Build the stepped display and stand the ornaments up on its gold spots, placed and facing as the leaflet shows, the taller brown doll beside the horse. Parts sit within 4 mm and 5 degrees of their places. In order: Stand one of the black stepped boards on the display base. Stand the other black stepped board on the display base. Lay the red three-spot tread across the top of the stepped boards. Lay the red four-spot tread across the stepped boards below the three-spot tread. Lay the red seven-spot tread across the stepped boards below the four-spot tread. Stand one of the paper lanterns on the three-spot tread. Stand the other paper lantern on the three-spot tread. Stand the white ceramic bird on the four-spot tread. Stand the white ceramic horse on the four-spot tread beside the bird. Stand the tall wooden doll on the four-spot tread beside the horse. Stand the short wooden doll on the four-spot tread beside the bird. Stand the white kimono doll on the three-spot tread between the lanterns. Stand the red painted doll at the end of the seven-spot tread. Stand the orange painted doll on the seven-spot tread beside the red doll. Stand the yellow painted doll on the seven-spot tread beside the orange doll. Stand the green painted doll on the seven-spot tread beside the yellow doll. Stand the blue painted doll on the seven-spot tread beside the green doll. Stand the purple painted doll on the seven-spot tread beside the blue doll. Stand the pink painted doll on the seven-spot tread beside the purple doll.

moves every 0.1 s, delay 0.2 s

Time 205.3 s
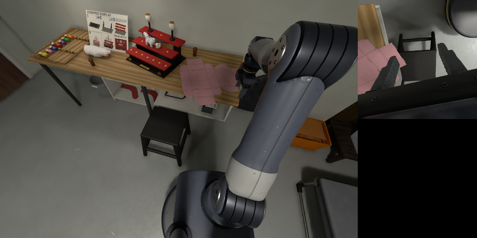C557 R575634379501600501493501400068e554536306 E506557

B499481504
B499486503
B500490502
hold
B502498501
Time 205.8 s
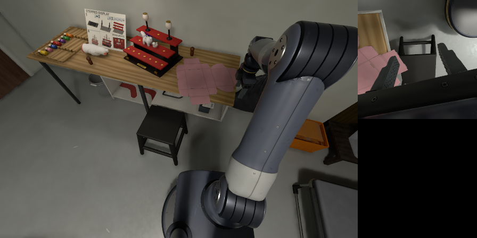C557 R575634379501600501493501400068e555536306 E506557

B507497502
B514493503
B520488505
B527485507
B533482508
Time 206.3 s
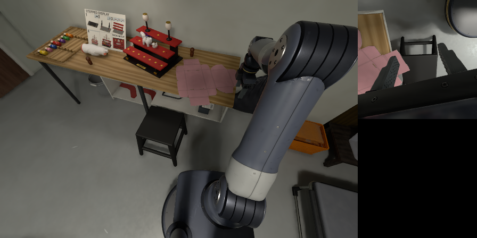C557 R576634379501600502493502400068e556536306 E506557

B539479509
B544476511
B548475512
B552472513
B556471514
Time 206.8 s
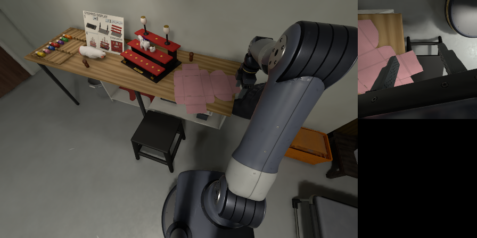C557 R575634379501600502493502400068e556536306 E506557

B559469515
B561468515
B561467515
B563467516
B562467515
